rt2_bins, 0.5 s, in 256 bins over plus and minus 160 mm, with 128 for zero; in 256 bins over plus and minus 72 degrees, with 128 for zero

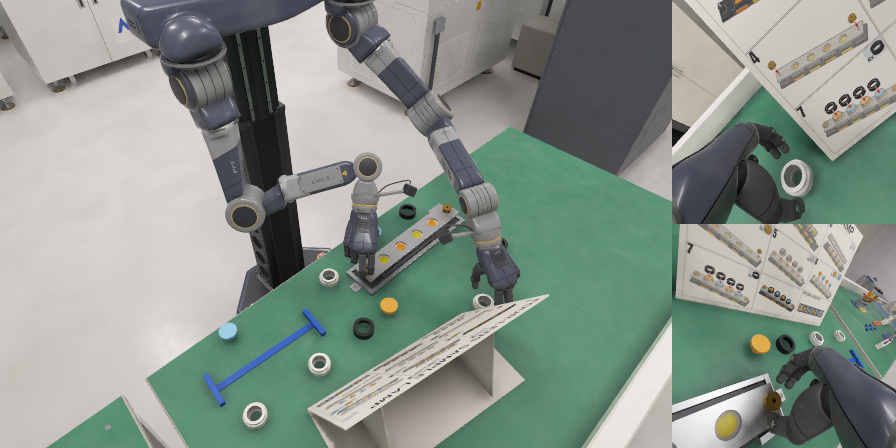R 422 -56 69, 0 0 -100, 65 -76 0, 38, tips 14 20 124, 24 73 125, 7 73 126, -10 40 66, -21 39 60. L 669 89 43, -1 0 -100, -96 27 1, 60, tips 15 -10 124, 24 -84 125, 6 -84 125, -10 -40 66, -22 -39 60. Base. Camera 891 -544 906, -53 45 -72, 66 75 -3

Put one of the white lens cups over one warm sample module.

0 128 128 128 128 128 128 156 128 128 128 128 128 128 128 128 128 128 128 128 128 128 128 128 129 112 128 128 128 112 128 126 128 128 131 128 128 131 128 128 128 128 128 128 128 128 128 128
